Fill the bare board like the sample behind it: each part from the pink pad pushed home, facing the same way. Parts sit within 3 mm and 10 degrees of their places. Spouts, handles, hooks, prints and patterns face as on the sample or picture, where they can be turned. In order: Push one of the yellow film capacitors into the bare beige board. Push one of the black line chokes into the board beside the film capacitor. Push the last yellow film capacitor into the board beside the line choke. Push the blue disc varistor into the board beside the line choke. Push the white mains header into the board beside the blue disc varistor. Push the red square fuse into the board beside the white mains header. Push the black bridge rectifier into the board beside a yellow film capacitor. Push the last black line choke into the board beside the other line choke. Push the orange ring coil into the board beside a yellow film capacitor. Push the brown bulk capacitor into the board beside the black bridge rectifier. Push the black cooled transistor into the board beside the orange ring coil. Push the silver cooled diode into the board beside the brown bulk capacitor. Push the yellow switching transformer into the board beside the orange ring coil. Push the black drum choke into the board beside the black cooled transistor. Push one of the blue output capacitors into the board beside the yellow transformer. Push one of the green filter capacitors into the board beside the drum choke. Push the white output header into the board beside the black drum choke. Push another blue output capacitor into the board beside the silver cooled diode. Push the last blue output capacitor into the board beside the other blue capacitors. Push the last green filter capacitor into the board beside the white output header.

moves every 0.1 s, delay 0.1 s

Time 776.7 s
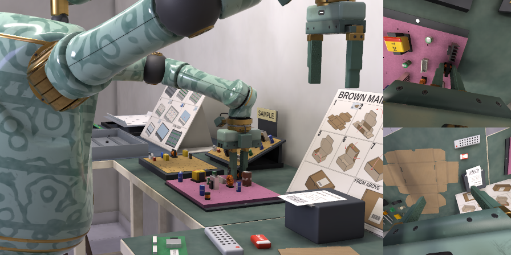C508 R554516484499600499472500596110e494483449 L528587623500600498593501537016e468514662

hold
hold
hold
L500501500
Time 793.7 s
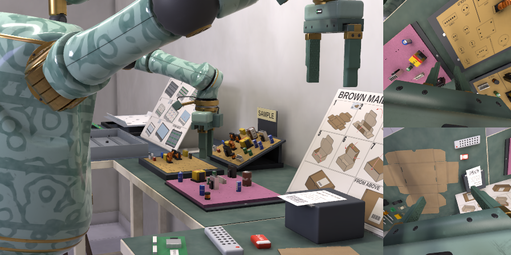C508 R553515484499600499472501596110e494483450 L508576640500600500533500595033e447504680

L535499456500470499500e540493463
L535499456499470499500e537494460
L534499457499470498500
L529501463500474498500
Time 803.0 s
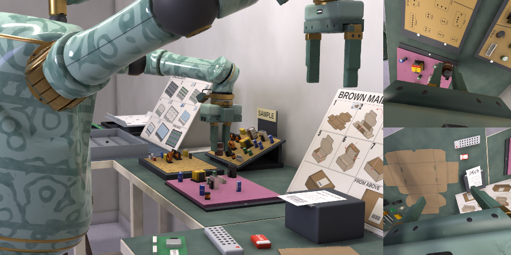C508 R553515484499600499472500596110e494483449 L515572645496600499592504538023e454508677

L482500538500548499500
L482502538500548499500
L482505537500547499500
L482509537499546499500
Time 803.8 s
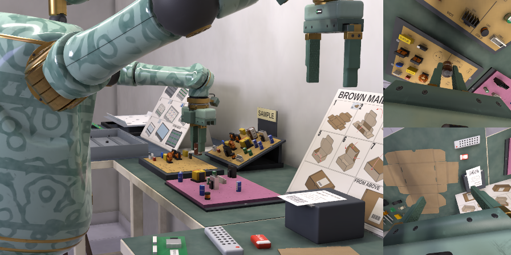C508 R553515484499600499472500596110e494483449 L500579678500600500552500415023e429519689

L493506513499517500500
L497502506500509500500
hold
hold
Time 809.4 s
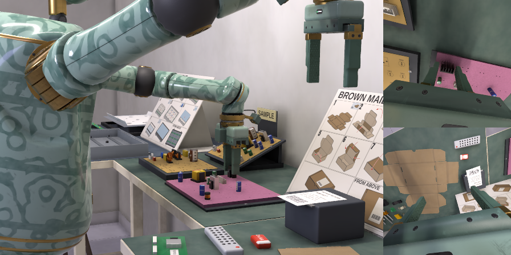C508 R553515484499600499472500596110e494483449 L524586633501600499538499407039e460525669

L500500500
L500500500500500500461
hold
hold
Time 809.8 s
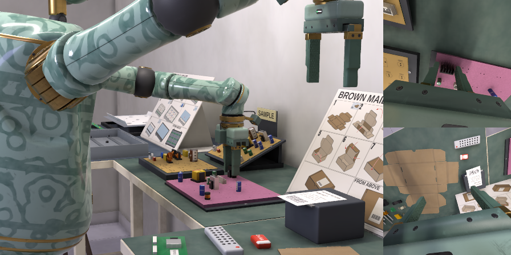C508 R553515483499600499472500596110e494483449 L524586633501600499538499408036e461525669

hold
L499499500
L499497500
L500495500
L500494500
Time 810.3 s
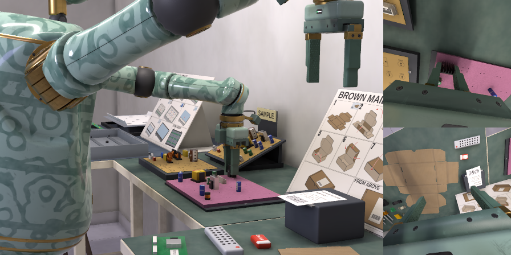C508 R553515484499600499472500596110e494483449 L524586633501600499538499407028e460525669

L499494500
hold
hold
hold
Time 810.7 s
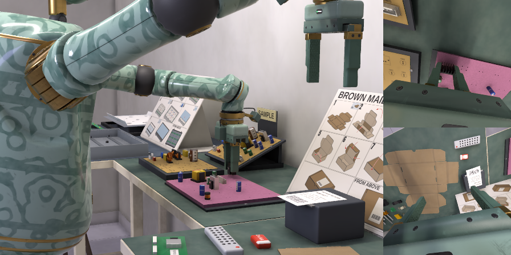C508 R553515484499600499472500596110e494483449 L524584633501600499538499408028e460523669

L495493503
L488486508
L477478516
L467474522
L459479528
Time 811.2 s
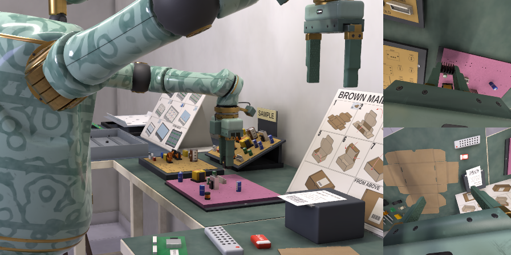C508 R553515483499600499472500596110e494483449 L519579637501600499538499407028e456521674

L455489530
L453496531
L452499532
L452502532
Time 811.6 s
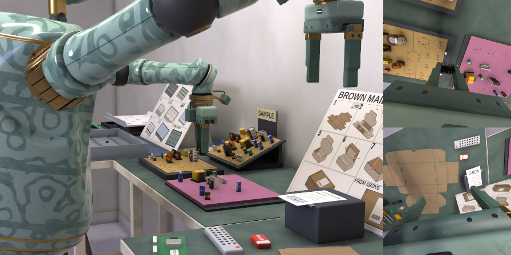C508 R553515484499600499472500596110e494483449 L499573651502600499538499408028e432517688

L453506531
L457514529
L462519526
L473518518
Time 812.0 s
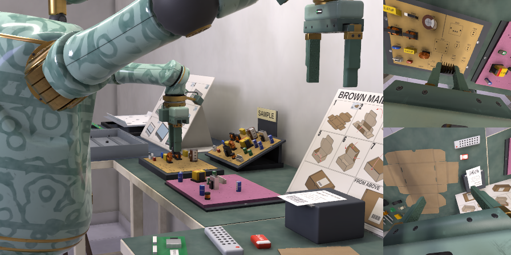C508 R553515484499600499472500596110e494483449 L481577664501600499538499407028e411517692

L484513510
L493506504
hold
hold
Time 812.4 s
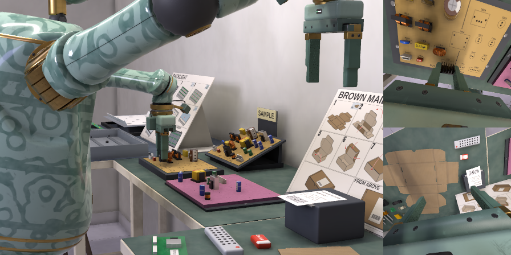C508 R553515483499600499472500596110e494483449 L475582667501600500538499407028e407517693

hold
L500502500
L500503501
L500504501
L500504500
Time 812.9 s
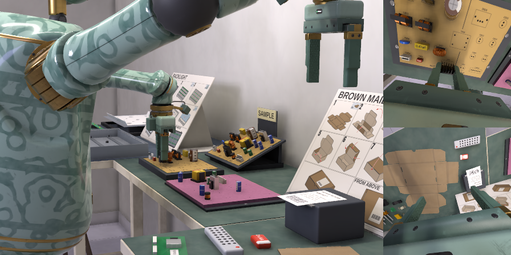C508 R553515484499600499472500596110e494483449 L475583668501600500538499407028e407517693

L499506500
L499508500
L499509500
L499510500
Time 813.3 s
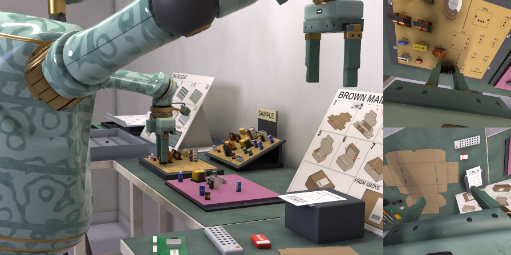C508 R553515483499600499472500596110e494483449 L475584667501600500538499407028e407517693

L499509500500500500500
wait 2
L499509500
L499511500
L499507500
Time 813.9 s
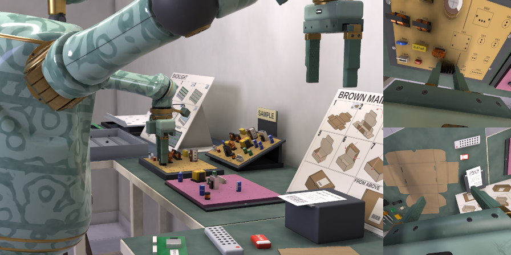C508 R553515483499600499472500596110e494483449 L475585667502600500538499407028e407518693

L499502500
L499501500
L499500500500500500510
L499500500500500500506
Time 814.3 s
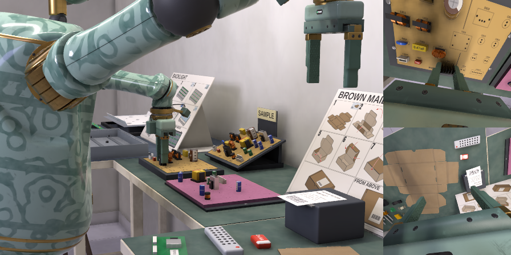C508 R553515483499600499472500596110e494483449 L475585667501600500538499407031e407518693

L500499500
L500494500
L500488500
L500481500
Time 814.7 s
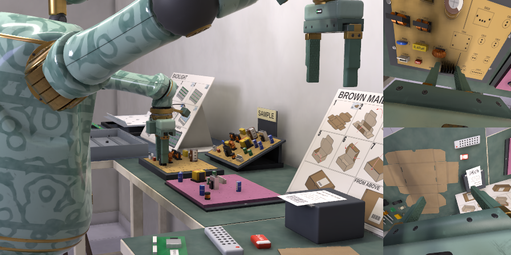C508 R553515484499600499472500596110e494483449 L475584668501600500538499407034e407518693

L500479499
L503485494
L506493487500500500504e511497500
L513498476
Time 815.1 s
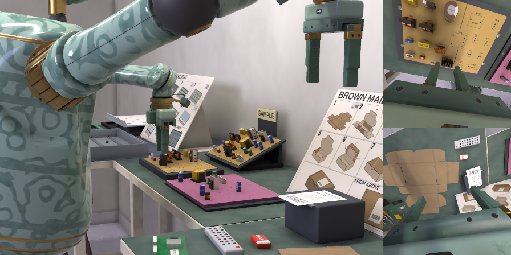C508 R553515484499600499472500596110e494483449 L476576666501600500538499407034e409516693

L518499466
L522500458
L524500455
L525500454
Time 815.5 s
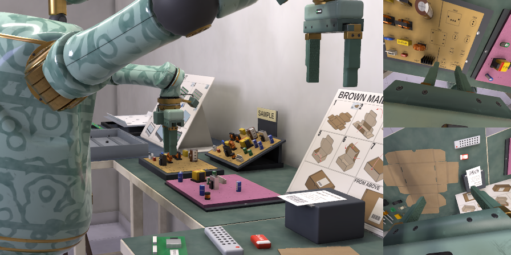C508 R553515484499600499472501596110e494483449 L482576654501600500538499407038e420517691

L525499453500501500500
L524499454
L524499454
L524500454e544498474
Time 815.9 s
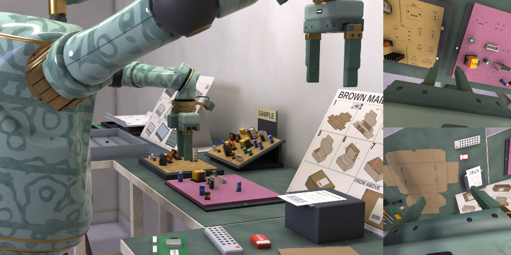C508 R553515484499600499472501596110e494483449 L494576631501600500537500407038e445518682

L524500454
L524499454
L523500456
L520503463
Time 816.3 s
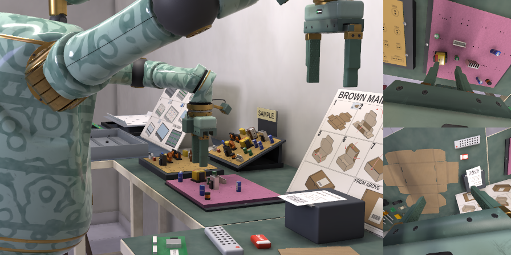C508 R553515483499600499472501596110e494483450 L503576614500600500537499407038e459518672

L515506472
L509507483
L504506493
L501504498
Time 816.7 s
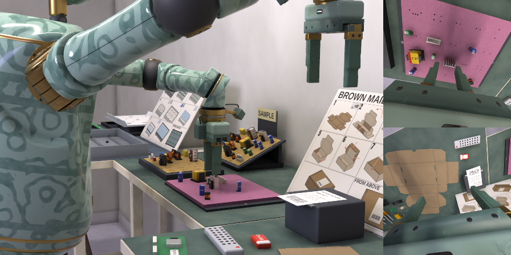C508 R553515483499600499472500596110e494483450 L510579601500600499537499407038e468519661

hold
hold
hold
L499505500
L499511500499499500500
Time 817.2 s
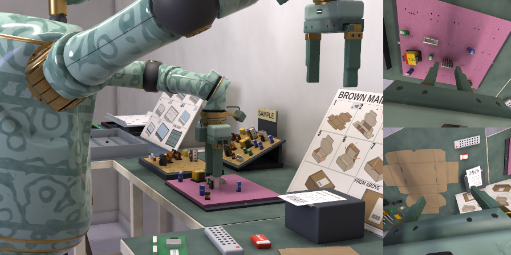C508 R553515483499600499472500596110e494483449 L510580601501600499537499407038e468520661

L500514500
L500512500
L499509499
L499505500
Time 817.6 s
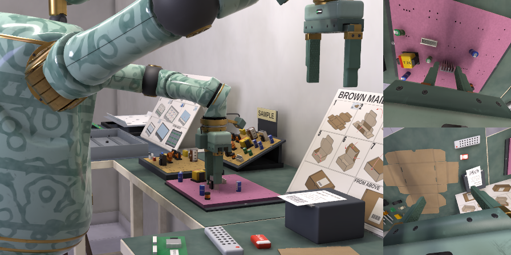C508 R553515484499600499472500596110e494483449 L510585601500600498538498408038e468523661

L500503500
hold
hold
L499499500500500500461
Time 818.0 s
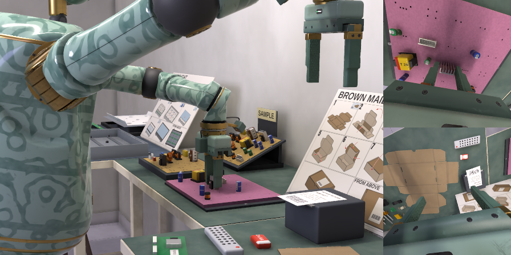C508 R553515483499600499472500596110e494483449 L510586601501600498538498408038e468525661

hold
hold
hold
hold
L499497500
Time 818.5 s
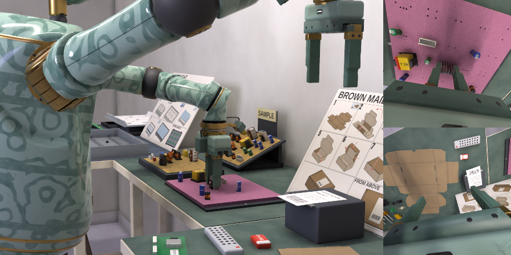C508 R553515483499600499472500596110e494483449 L510586601500600498538498408028e468525661

L500495500
L500494500
L500494500
L499496500
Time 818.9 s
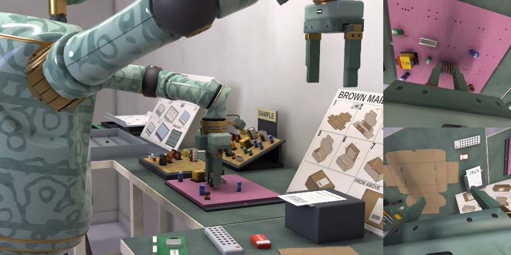C508 R553515483499600499472500596110e494483449 L510585601500600498538498408028e468524661

hold
hold
hold
L499493503
L499486508
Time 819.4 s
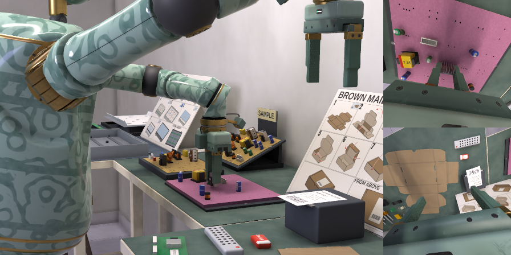C508 R553515483499600499472500596110e494483449 L510584601500600498538498408028e468522661

L498477520
L497473532
L496478543
L495487550
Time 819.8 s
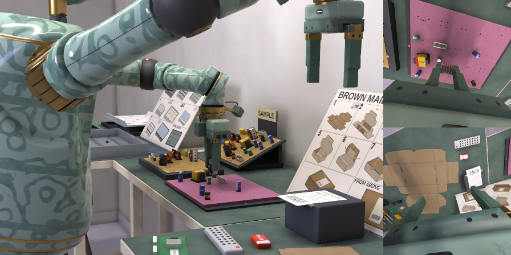C508 R553515483499600499472500596110e494483449 L509574611501600498538498408028e461517670

L495495554
L495499554
L495500555501500500500
L495500554
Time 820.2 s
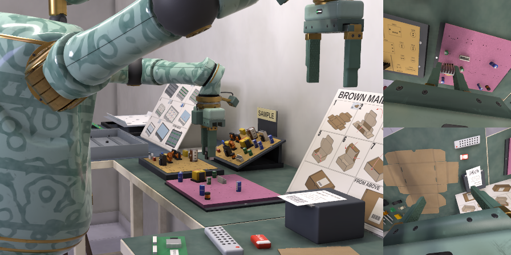C508 R553515483499600499472500596110e494483449 L508572631501600498538498408028e451517678

L495502555
L495506553
L496514548
L497520543
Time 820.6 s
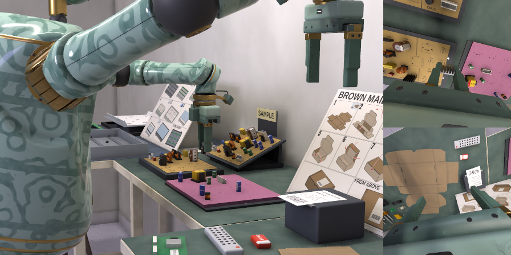C508 R553515484499600499472500596110e494483449 L506574657501600499538499407028e438519686

L497519531
L498514518
L499506507
hold
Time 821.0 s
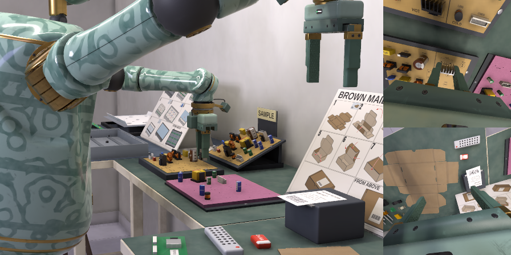C508 R553515484499600499472500596110e494483449 L505582668501600499538499407028e434522687

hold
hold
L500502500500501500500
L500504500
L500504500
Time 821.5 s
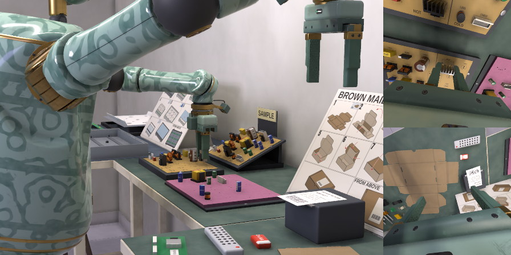C508 R553515484499600499472500596110e494483449 L505582668501600500537499407028e434522687

L500504500
L499505500
L499507500
L499508500
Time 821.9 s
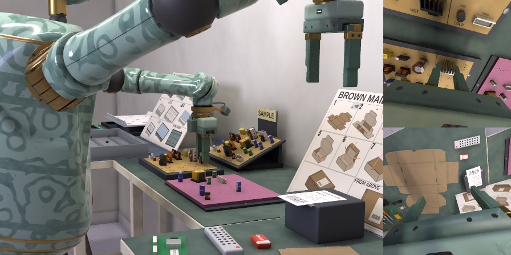C508 R553515483499600499472500596110e494483449 L505584668502600500537499407028e434523686

L499509500
L499509500
hold
hold
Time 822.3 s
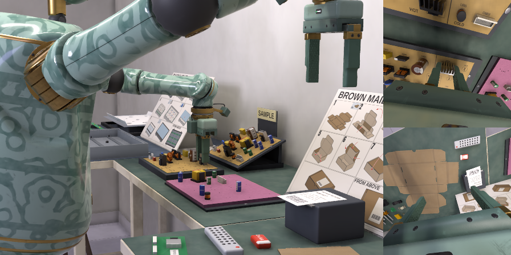C508 R553515483499600499472500596110e494483450 L505585668502600500537499407028e434523686

hold
L499509500
L499511500
L499506500
L499502500
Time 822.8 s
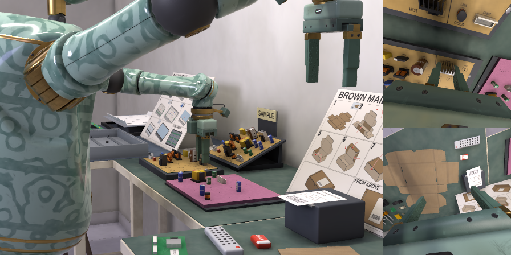C508 R553515483499600499472500596110e494483449 L505585668502600500537499407028e435524686

L499500500
L499500500500500500510
L500500500500500500506
hold
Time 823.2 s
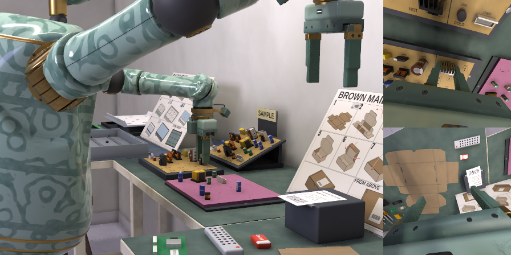C508 R553515483499600499472500596110e494483450 L505585668501600499537499407038e434524686

hold
L499498500
L499493500
L499487500
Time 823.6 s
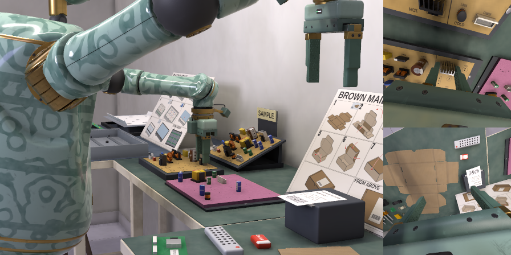C508 R553515484499600499472500596110e494483449 L505584668501600499537499407034e434523686

L500481500
L500478498
L499483492
L498491484500499500512
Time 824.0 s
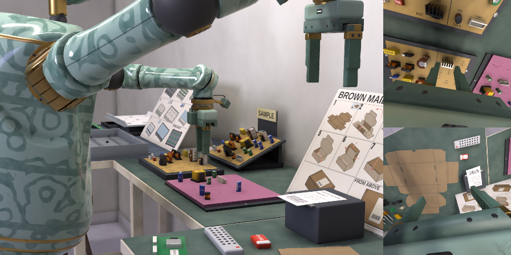C508 R553515484499600499472500596110e494483449 L505577668501600499537499407034e434521687

L497498471500497500500
L496499458500495500500e512495495
L496500449500494500500
L495500444500494500500
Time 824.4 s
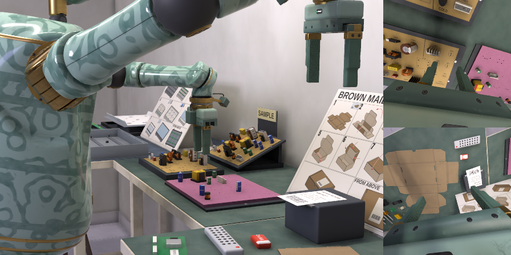C508 R553515484499600499472500596110e494483449 L504576654501600500542499409046e437519686

L495500443500494501500
L495500446500495501500
L496505453499495500500
L496509463499496500500
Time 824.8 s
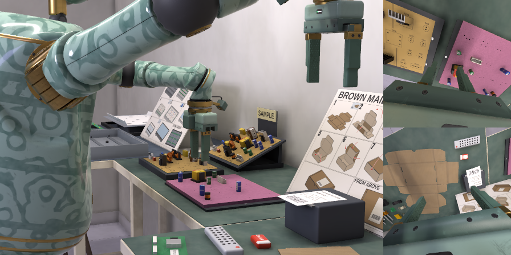C508 R553515483499600499472500596110e494483449 L502576631501600500549499413046e447518681

L497510477
L499508489500499500500
L500505496
hold
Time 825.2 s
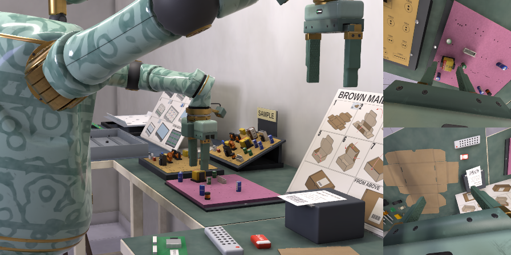C508 R553515484499600499472500596110e494483449 L501580622501600499552499415046e453520676

hold
L499499500
L499500500
L499505500
L500510500500499500500
L500512500
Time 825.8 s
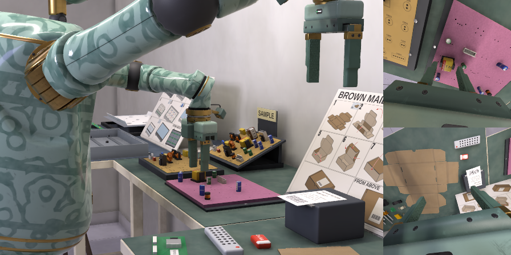C508 R553515483499600499472500596110e494483449 L501581622501600499552499415046e453521676

L500512499
L499509499
L500505500
hold
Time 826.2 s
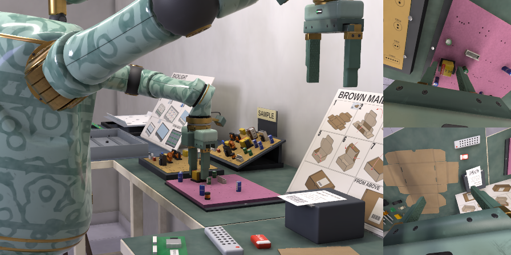C508 R553515483499600499472500596110e494483449 L501586622500600499553499415046e453524676

hold
L499499500500500499460
L499500500500500499460
L499500500500500500462
